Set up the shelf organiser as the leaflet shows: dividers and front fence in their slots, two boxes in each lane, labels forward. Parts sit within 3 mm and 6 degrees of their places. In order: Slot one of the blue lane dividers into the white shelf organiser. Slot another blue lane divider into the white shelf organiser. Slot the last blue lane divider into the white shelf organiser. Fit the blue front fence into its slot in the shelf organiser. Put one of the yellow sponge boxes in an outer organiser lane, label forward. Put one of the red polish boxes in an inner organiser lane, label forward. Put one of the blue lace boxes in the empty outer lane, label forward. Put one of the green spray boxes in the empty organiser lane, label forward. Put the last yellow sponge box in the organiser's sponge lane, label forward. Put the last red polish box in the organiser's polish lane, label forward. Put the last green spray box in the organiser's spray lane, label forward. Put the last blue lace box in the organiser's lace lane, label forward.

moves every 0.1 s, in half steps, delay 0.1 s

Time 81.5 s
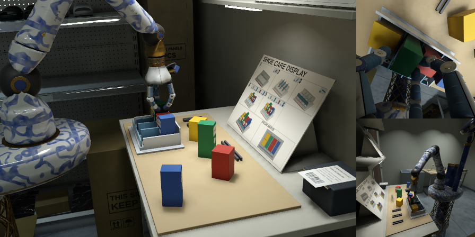C521 R480600552503600501527500404042t500443647i513507646m487507646e429486512

R500494496t500496500
R502488494t500497500
R502476494
R502462496500502500500t500498500
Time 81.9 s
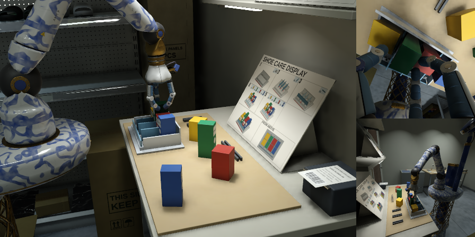C521 R480598551503600501527500404045t500439646i513507646m487508647e429485511

R514452492500510500500
R532456484500522502500
R562484468500544504500t500499500
R588518455500562504500t500499500
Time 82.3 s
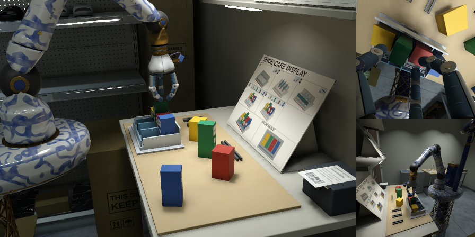C521 R485590549503600501515501401046t500437646i513507646m487508647e426483509

R600550449500570504500t500499500e576548505
R596568451500568502500t500499500e580558505
R574562461500552500500t500499500
R546544476500534500500
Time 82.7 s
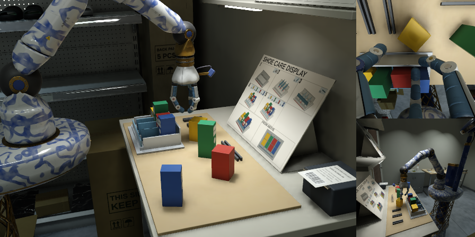C521 R506602538499600500464500407047t500436646i513507646m487508647e443495511

R520522490500516500500t500499500
R506508496500506498500
Rt500499500
hold
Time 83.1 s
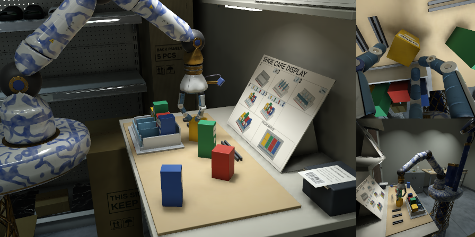C521 R509605536500600500457500410048t500435647i513507646m487508647e446498511

Rt500499500
R500508502
R500516504
R500524502
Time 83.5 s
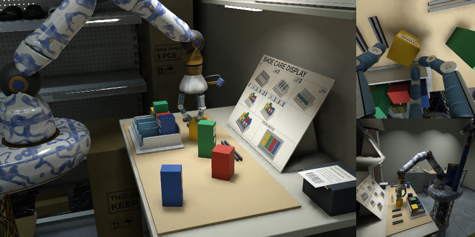C521 R509606537500600500457500410048t500434647i513507646m487508647e446498511

R500524502
R502518504
R504508506
hold
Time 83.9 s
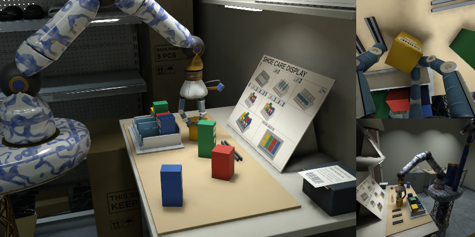C521 R509610537500600500457500410048t500434647i513507646m487508647e448500513

hold
hold
R500500500t500513500i499500500m501499500
R500502500t500518500
Rt500517500
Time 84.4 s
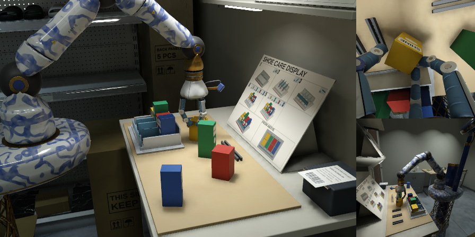C521 R510610538500600500457500410043t500441647i513507646m487507647e448500513

Rt500502500i498498499m504498498
Rt500502500i494495497m507494496
Rm507494496
Ri496496497m504495497
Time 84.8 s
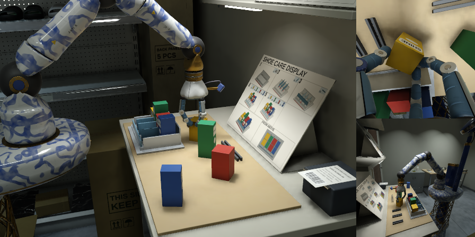C521 R510610538500600500457500410039t500444647i511508646m490508646e448501513

Ri499497499m502496499
R500496500
R500484500
R498464502498496500500
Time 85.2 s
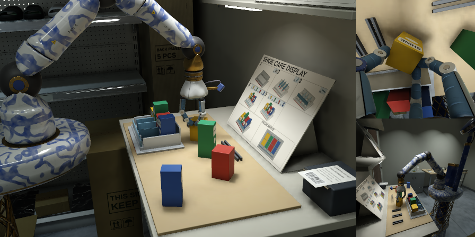C521 R510610538500600500457500410037t500444647i510507645m491507646e448500513

R492438506500482500500
R482418510500466500500
R472406516500444500500
R466404524500426500500t500505500m500496498
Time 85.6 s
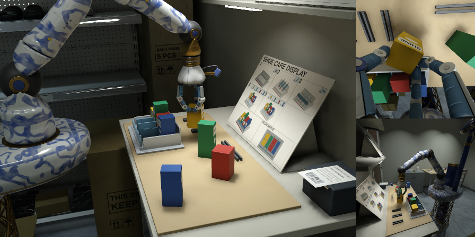C521 R507596539500600500474500403037t500444647i510507645m491507646e443495511

R462404526500416502500
R460408526500414502500
R462426526500414502500e470476480
R462448528500414502500e480484482
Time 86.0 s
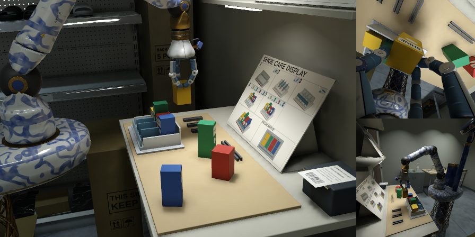C521 R498575546500600500542500409037t500444647i510506645m490507645e432486506

R462472526500414502500
R460490526500414502500
R460498528500412502500
R462500528500414502500
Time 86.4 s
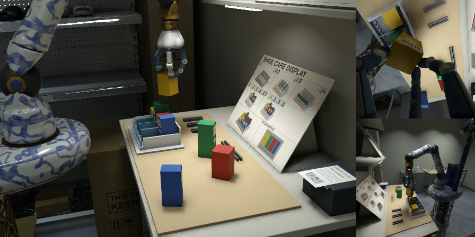C521 R491571551500600500584500445037t500444647i510506645m490507645e429484505

R462500526500414504500i501497500m500496500
R462500526500414502500
R462500526500414502500
R460500526500414502500
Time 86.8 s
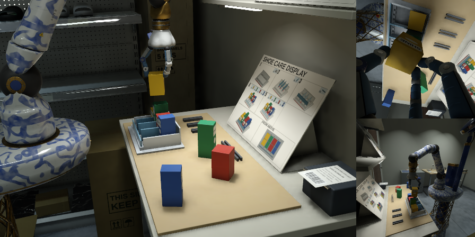C521 R483571556499600500600501506038t500444647i510506646m490507646e427483504

R462500528500414502500
R462500526500414502500e504502494
R462500526500414502500
R462500526500414502500
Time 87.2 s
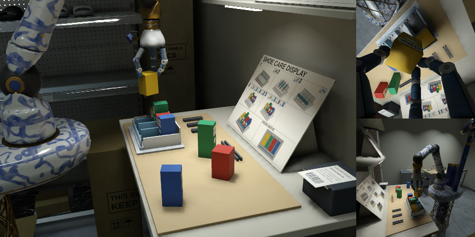C521 R474571562498600498577502564038t500444647i510506646m490507646e427482504

R460508528500414502500
R460520528500414502500
R462542528500414500500
R464564526500418500500
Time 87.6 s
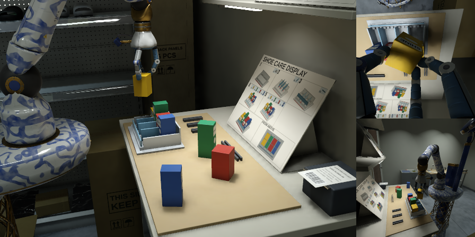C521 R466574568499600497523503597038t500443647i510506646m490507646e427483504

R470576520500434500500
R478576514500454500500e538526514
R488558506500476500500
R496538502500492500500
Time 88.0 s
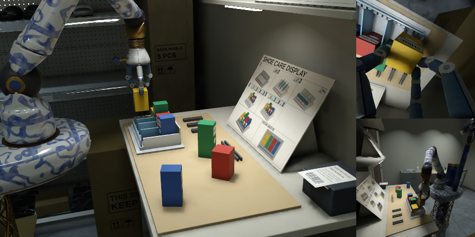C521 R460590572500600497480503598038t500443647i510506646m490507646e434487507

R500518500
hold
R500498500500500500500
hold
R502500500
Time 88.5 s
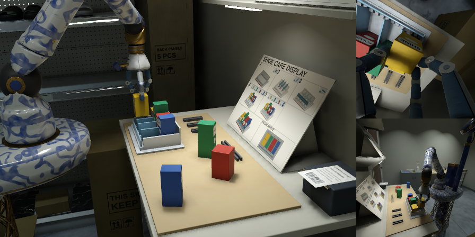C521 R460593572500600497478503598038t500443647i510506646m490507646e437489508

R508500500
R512500502502498500500
R510502502
R504506500500500500500
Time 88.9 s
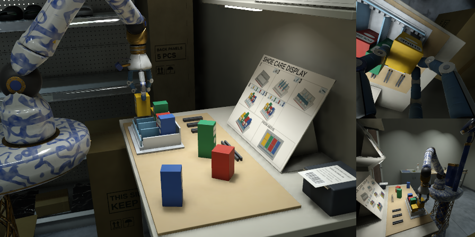C521 R462593572500600498477502597038t500443647i510506646m490507646e437490508

R502514500
R500524500
R500534500
R502540500
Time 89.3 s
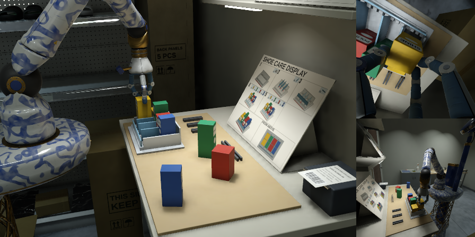C521 R462597572500600497478503597038t500443647i510506646m490507646e439491509

R502540500
R500538500
R498532500
R498524502
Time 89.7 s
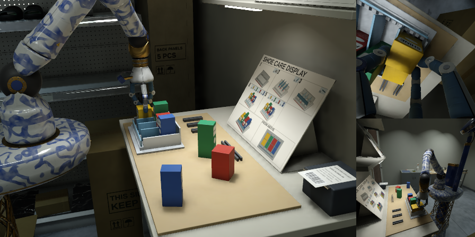C521 R462606573500600497478503597038t500443647i510506646m490507646e443495512

R500514500
R500506500
R500502500
hold
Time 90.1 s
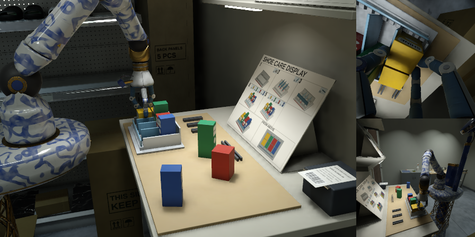C521 R462609573500600497478503597038t500443647i510506646m490507646e443496513

hold
Rt500496500i501501500m499501500
hold
Rt500496500
Rt500496500i502501500m498500500
Rt500496499m498500500
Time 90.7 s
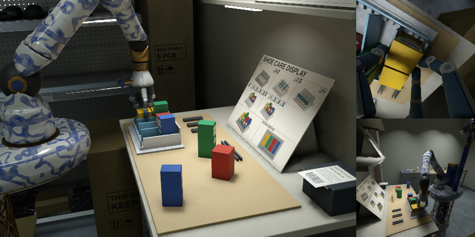C521 R462609573500600497478503597042t500439647i511507646m489508646e443496513

Rt500496500
Ri502501500m498501500
Rm499501500
Rt500498500i501500500
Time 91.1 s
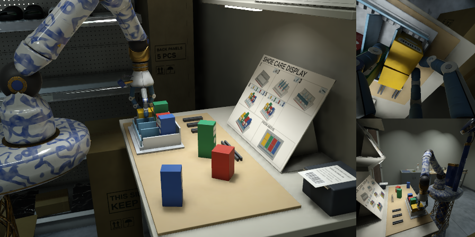C521 R462609573500600497478503597048t500435646i513508646m487508646e443496513

hold
hold
R498494504
R498488506t500501500i499499500m500499500
R502474502500502500500
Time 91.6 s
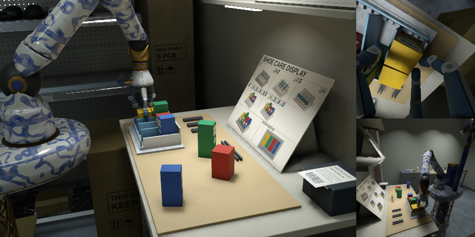C521 R462608573500600497478503597049t500433646i513508646m487508646e443496513

R508460490500506500500
R522434468498520500500
R540416446498536500500i500500501
R557428422496552500500e472468448
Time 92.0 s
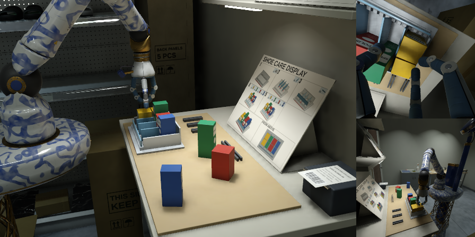C521 R465597569500600497488503599048t500434646i513507646m487508646e440492510

R569454404494562500500i501500501m500500501
R577478397494568500500
R577492395494570500500
R577500395492568498500
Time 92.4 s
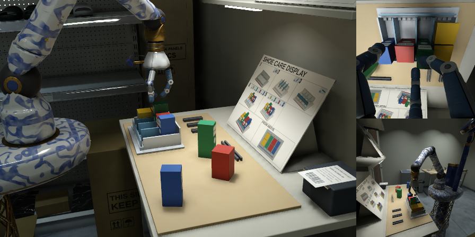C521 R482588546497600494539507592048t500434646i513507647m487508647e435487498

R577500395492568496500
R577500395492568496500
R575500395492568496500
R575500395490568494500e530522478
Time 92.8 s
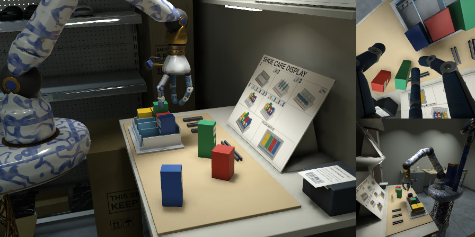C521 R496588527495599491575510566048t500434646i513507647m487508647e438488495

R575500397490568494500
R575500397490566492500
R577502397490566492500
R575506397490568492500
